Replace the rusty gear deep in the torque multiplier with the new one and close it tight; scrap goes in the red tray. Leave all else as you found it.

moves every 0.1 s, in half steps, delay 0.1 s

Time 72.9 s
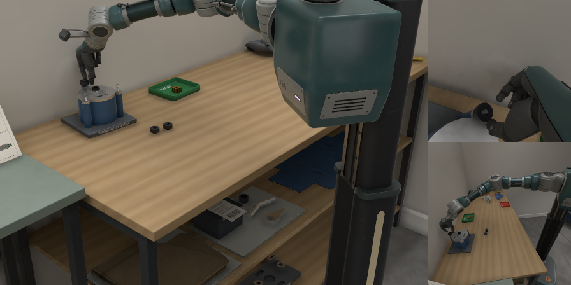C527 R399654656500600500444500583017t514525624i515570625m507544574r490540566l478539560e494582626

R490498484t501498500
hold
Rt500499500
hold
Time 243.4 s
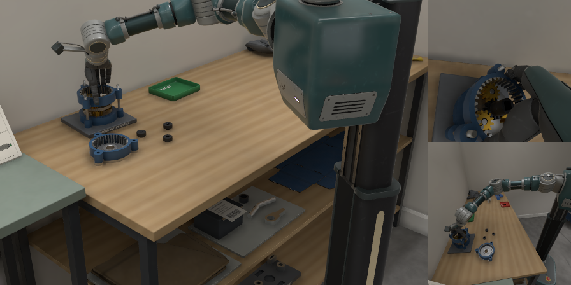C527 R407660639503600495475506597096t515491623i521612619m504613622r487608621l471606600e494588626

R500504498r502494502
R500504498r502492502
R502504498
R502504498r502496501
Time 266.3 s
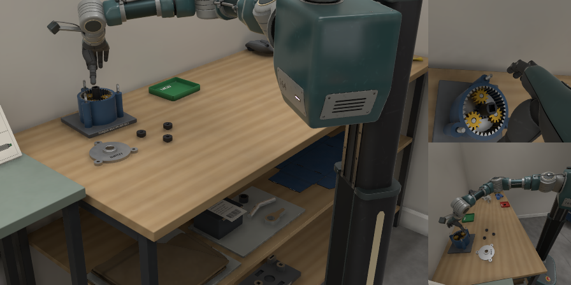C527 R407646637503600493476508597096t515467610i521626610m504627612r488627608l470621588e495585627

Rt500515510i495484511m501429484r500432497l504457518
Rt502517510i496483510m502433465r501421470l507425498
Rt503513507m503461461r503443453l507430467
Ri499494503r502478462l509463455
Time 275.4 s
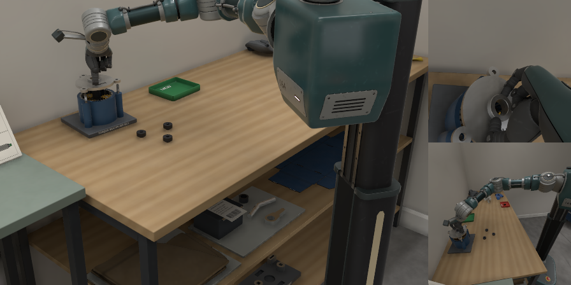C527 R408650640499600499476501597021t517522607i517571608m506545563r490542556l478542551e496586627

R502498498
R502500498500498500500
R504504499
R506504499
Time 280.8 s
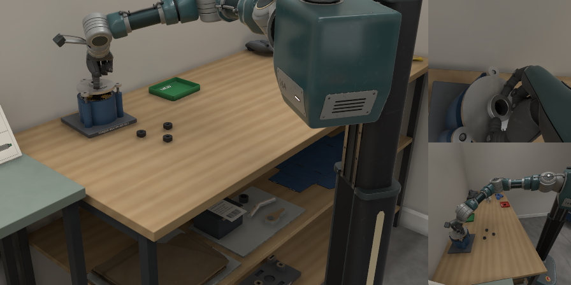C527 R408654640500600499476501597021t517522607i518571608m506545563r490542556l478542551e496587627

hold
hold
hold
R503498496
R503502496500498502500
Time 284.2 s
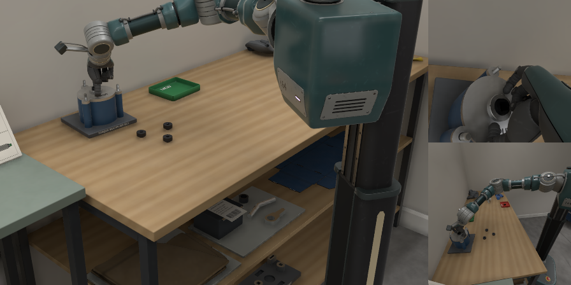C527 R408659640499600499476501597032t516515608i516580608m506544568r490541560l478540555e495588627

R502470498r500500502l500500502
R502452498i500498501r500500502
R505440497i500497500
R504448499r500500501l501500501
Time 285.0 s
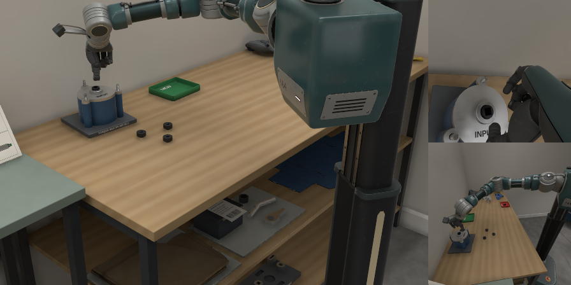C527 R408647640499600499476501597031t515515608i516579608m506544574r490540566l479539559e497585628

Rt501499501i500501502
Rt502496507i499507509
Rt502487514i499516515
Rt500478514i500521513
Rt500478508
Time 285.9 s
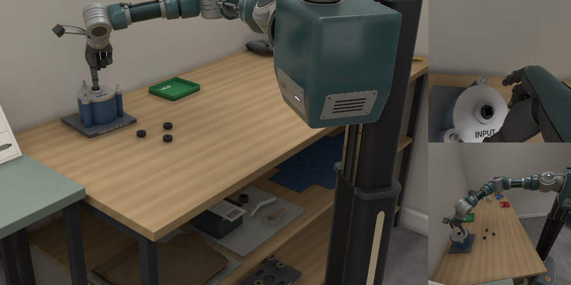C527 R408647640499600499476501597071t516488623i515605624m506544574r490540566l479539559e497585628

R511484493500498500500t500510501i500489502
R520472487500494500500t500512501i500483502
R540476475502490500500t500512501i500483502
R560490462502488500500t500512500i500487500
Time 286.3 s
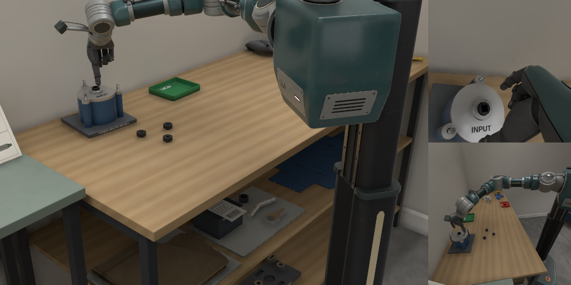C527 R410644639499600499473501596055t515498624i515592625m506544574r490540566l479539559e499583629

R573504454500486500500t500513500i500489500
R578514448500484500500t500512500i500490500
R576528450500484498500t500511500i500495500
R569544455500484498500t500504500i500497500
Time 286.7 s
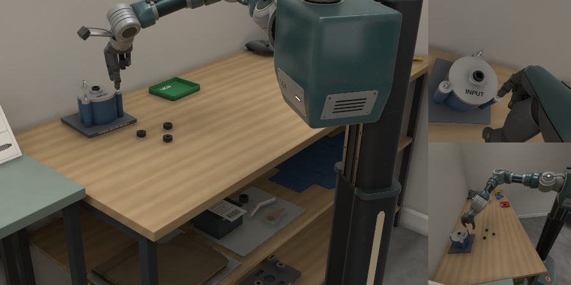C527 R426646629499600500462500593034t515512624i515578626m506544574r490540566l479539559e510574633

R556562463498484500500t500502500
R547574470498482500500t500499500i500498500
R540580473500482500500t500507499i500491499m500500499r500500499l500500499
R538580475500484500500t500502500i499500500m500500501r500500501l500500501
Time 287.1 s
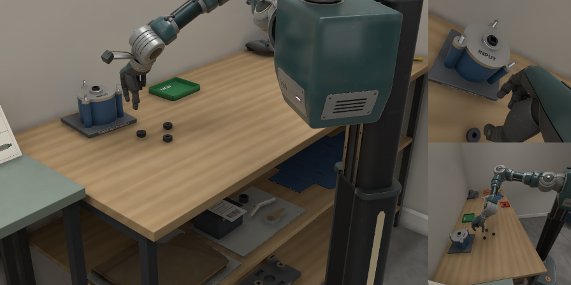C527 R436658622500600499452500588030t515515624i515576626m506544574r490540566l479539559e515569633

R531568478500488500500m500500501
R522548485500492500500i500504500m500500501r500500501l500500501
R513524492500496500500
R507508495
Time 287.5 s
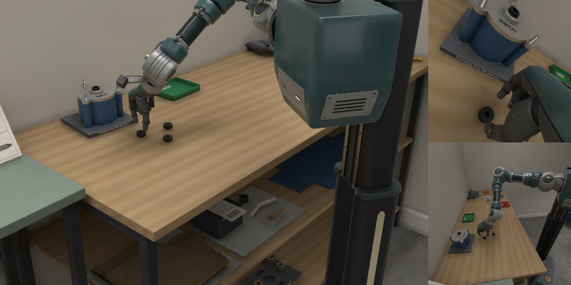C527 R443673618500600499444501583027t515518624i515576625m506544575r490540566l478539560e512572633

hold
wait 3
R500498500
R500498502
hold
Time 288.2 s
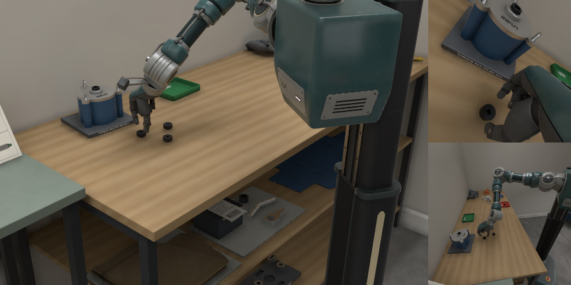C527 R443673617500600499444501583027t515517624i515576625m506544575r490540566l478539560e512573633

hold
hold
R502500498
R503504496
R503508494
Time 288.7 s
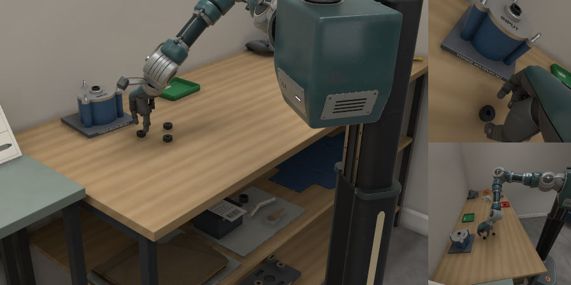C527 R443674618500600499444501583027t515517624i515576625m506544575r490540566l478539560e512573633

R501508494
R501508496
R503508496
R503508496
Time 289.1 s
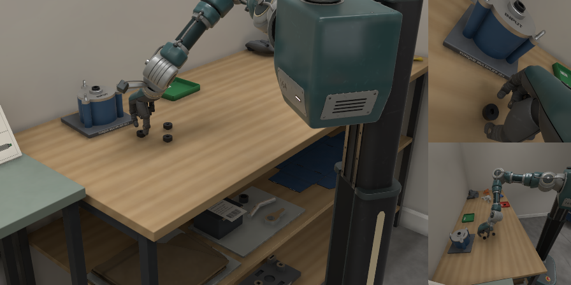C527 R443676617500600499444500583027t515517624i515576625m506544575r490540566l478539560e511574633

R503508496
R502508498
R502508498
R502508498
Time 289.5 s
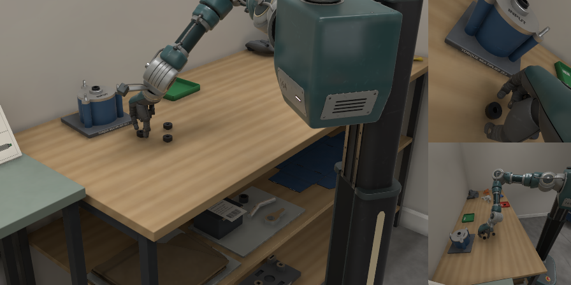C527 R443678617500600499444501583027t515517624i515576625m506544575r490540566l478539560e510575633

R502508498
R502508500
R502506498
R502506498
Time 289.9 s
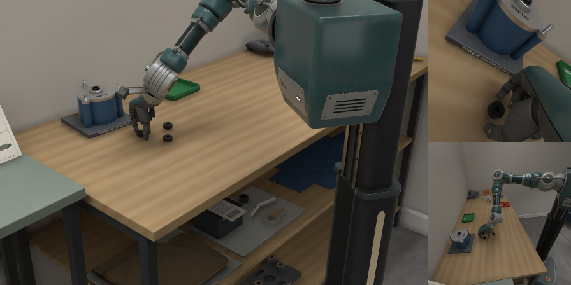C527 R443680617500600499444501583027t515517624i515576625m506544575r490540566l478539560e509577633

R502498498
hold
hold
hold
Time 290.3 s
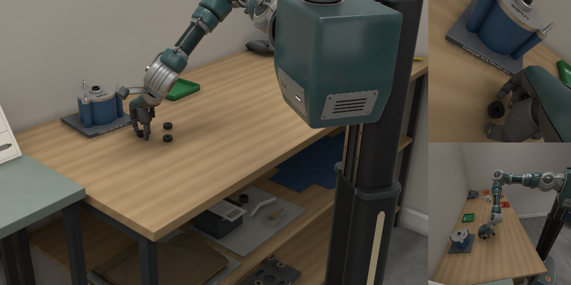C527 R443680617500600499444501583027t515517624i515576625m506544575r490540566l478539560e509577633

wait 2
Rt500502500
Rt500506500i500496500
hold
Rt500505500i500496500
Rt500504500i500496500
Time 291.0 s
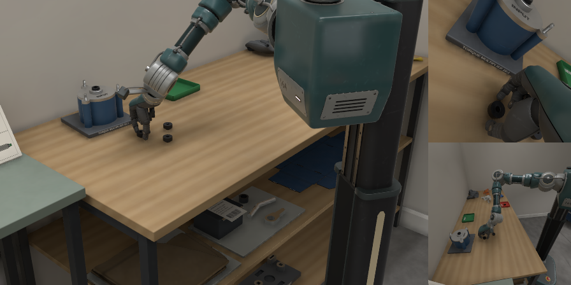C527 R443680617500600499444501583021t515522624i515573625m506544574r490540566l478539560e509577632

Rt500504500i500496500
Rt500504500i500496500
Rt500504500i500496500
Rt500505500i500496500
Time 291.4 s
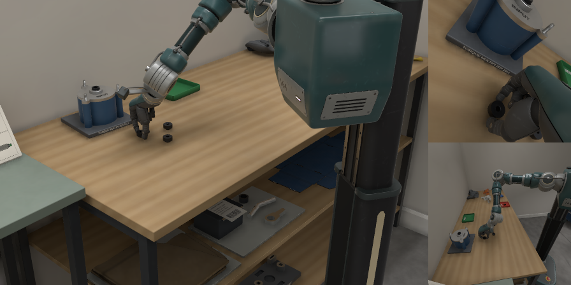C527 R443680617500600499444501583015t515526625i516568625m506544574r490540566l478539560e509577632

Rt500502500i500496500
Rt500503499i500497499
R502500498t500509498i500492498m500500498r500500498l501500498
Rt501514496i501488496m500500497r500500497l501500497
Rt501515496i502487497m500500497
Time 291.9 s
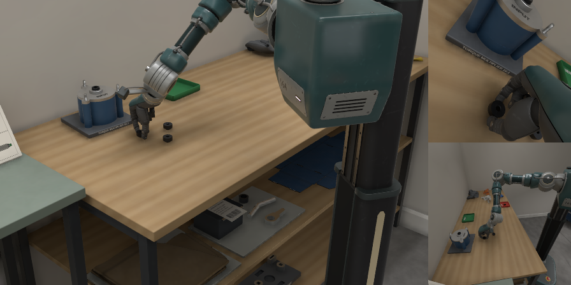C527 R443680617500600499444501583012t515528625i515566625m506544573r490540565l479539559e509577632

Rt501515496i502486496m500500497r500500497l501500497
Rm500500497r500500497
Rm500500497l501500498
Rm500500497r500500497l500500498
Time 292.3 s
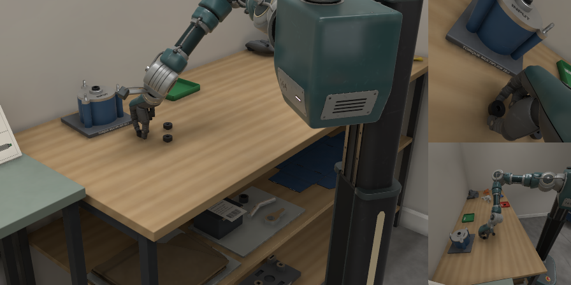C527 R443680617500600499444501583011t515529624i515566625m506544569r490540562l479539556e509577632

hold
Rm500500497r500501497l500500498
R502500498
Rm500500497r500501498l500501498
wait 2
R502474498m500501498r500501499l500501499
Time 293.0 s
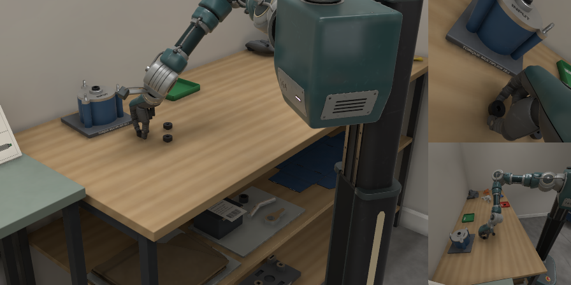C527 R443680617500600499444501583011t515529624i515566625m506544564r490541558l478540552e509577632

R498446502
R488420510
R477408517r499501499l500501499
R468404524
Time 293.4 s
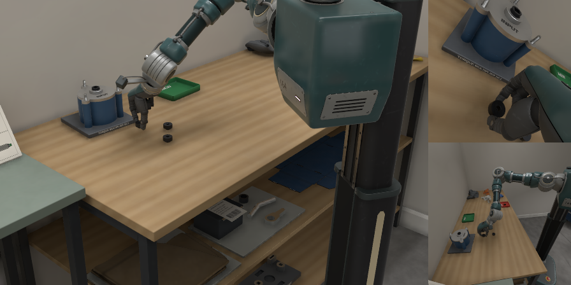C527 R442670618500600499444500583011t515529624i515566625m506545562r490542557l478541551e513571633

R464408527
R457420534
R446432541
R435454547
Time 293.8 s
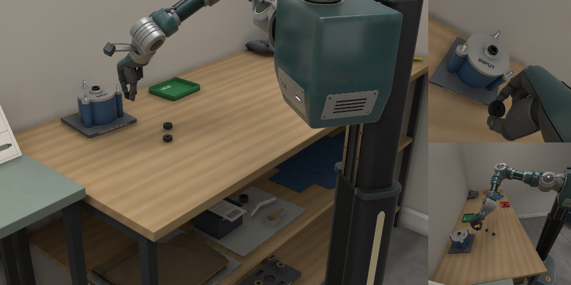C527 R434651624500600500444500583011t515529624i515566625m506545562r490542556l478542551e517566634

R428470555
R423482558
R421486560
R421490560
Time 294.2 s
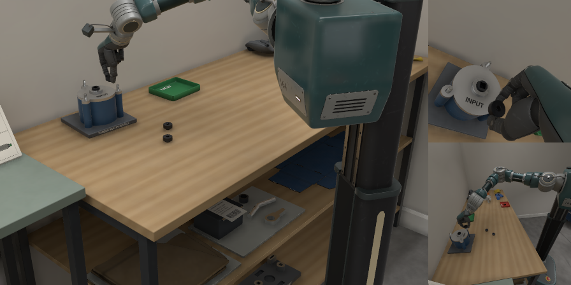C527 R418643636500600499444501583011t515529624i515566625m506545562r490542556l478542551e511572633

R423492558
R435500549
R448512539
R468524524
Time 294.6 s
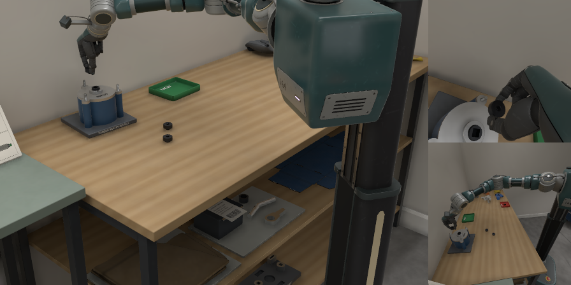C527 R401643649500600499444501583011t515529624i515566625m506545562r490542556l478542551e499584629

R486528510t500514496r500501500
R500520502
hold
hold
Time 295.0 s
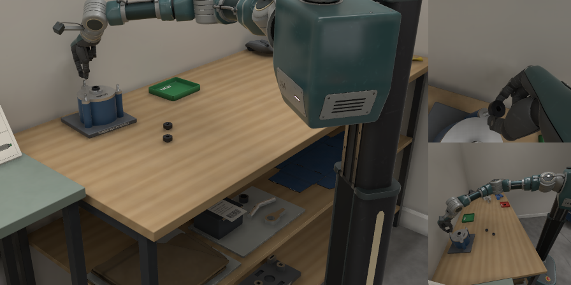C527 R396648652500600499444500583011t515529624i515566625m506545562r490543556l478542550e494588626

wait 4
R503496496
hold
hold
hold
R505500497
R505504497
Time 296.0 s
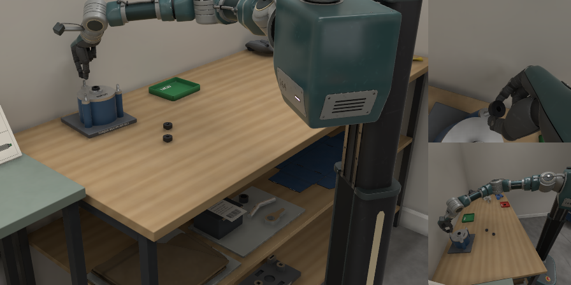C527 R396648652500600500444500583011t514529624i515566625m506545562r490543556l478542550e494589626

R505506497
R505506497
R505506497
R502508498
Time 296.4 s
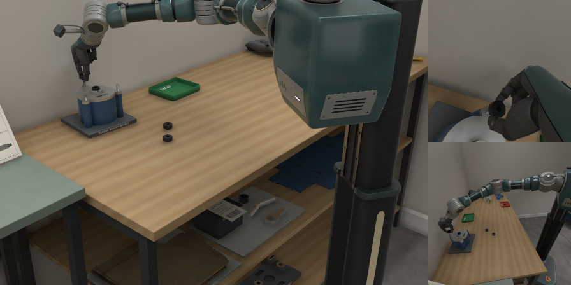C527 R396649652500600500444500583011t514529624i515566625m506545562r490543556l478542550e494589626

R502508498
R502506498
R504506499
R504506499
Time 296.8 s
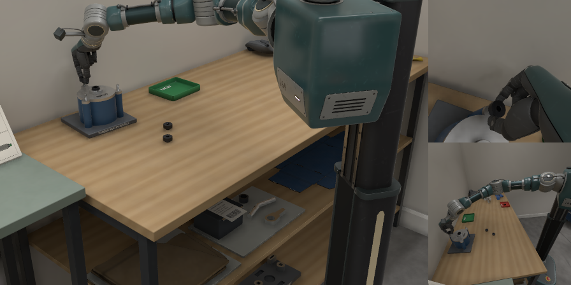C527 R396651652500600500444500583011t514529624i515566625m506545562r490543556l478542550e494589626

R502506498
R502506498
R502506498
R504506499
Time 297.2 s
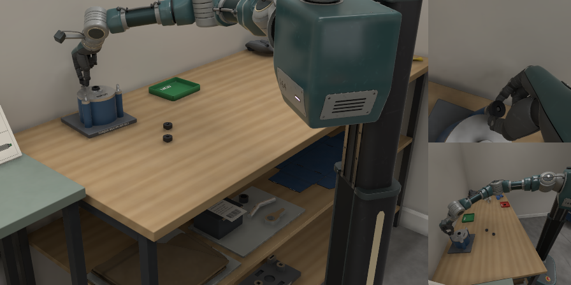C527 R396653652500600500444500583011t514529624i515566625m506545562r490543556l478542550e494590625

R504508499
R502498498
R502496498
hold
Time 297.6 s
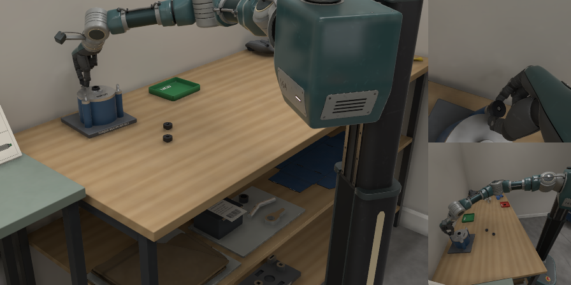C527 R396654652499600500444500583011t514529624i515566625m506545562r490543556l478542550e494590625

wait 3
Rt501508498i501492498
Rt500501500i500499500
Rt500499500i500501500
Rt500499500i500502500
Rt500498500i500502500
Rt500498500i500502500
Rt500497500
Rt500497500m500499503r500499502l500499501
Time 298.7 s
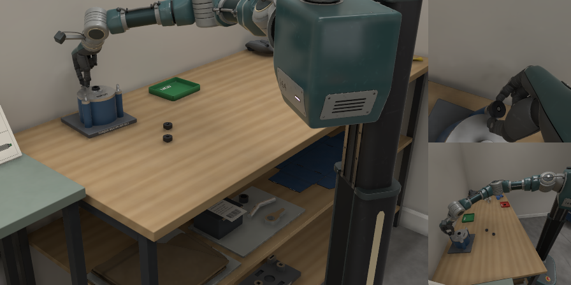C527 R396654652500600500444500583016t514526625i515569625m506545562r490543556l478542550e494590625

Rt501498500m500498507r500500504l501498505
Rm500499509r500499505l501499504
Rr501497505l501499506
R504496499m500500502r500497504
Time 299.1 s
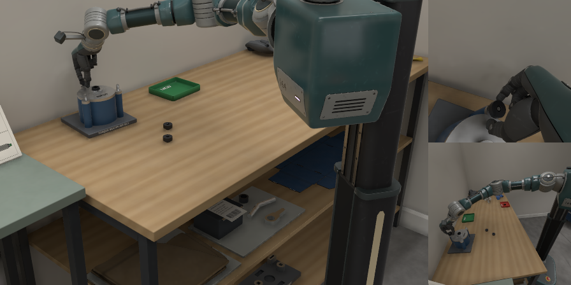C527 R396654652500600500444500583018t515524624i515570625m506543570r490542560l478540555e494590625

R499494490m500500502r500498503l500499504
R488494470m500500502r500500502
R497496467r500500502
R531498492m500501502
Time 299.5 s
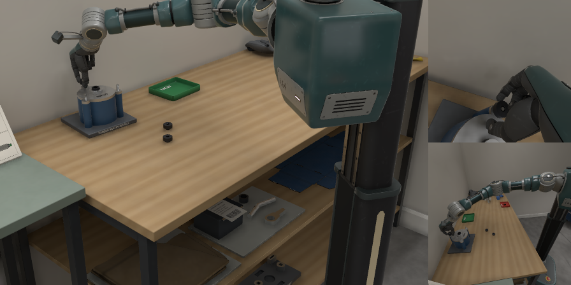C527 R395653648500600500444500583018t515524624i515570625m506543572r490540564l478539559e493591625

R557498514r500501501
R559500508l501500500
R533500507i499487499
R491500533i501487499
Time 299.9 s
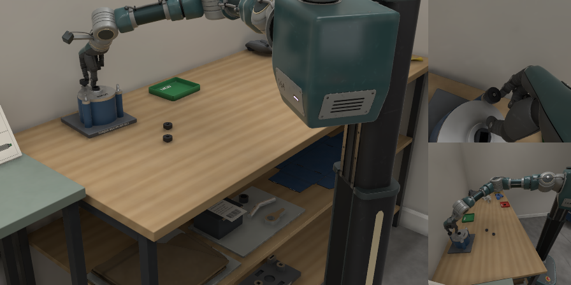C527 R403653650499600500444499583016t517529624i514575626m507544574r490540566l479539559e500585629

R456502542t498494501i501496500
R440502514t499498500i500501500
R441500490
R454496494t505505500
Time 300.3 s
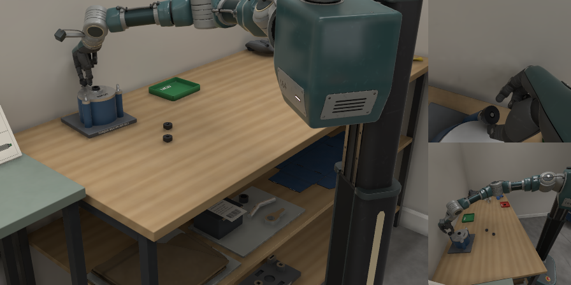C527 R394653655500600499444501583026t509515625i515569625m507544574r490540566l479539559e493591625

R479496491t508512500
R515498462t504513499
R549496452t501505499
R569494483t499500500
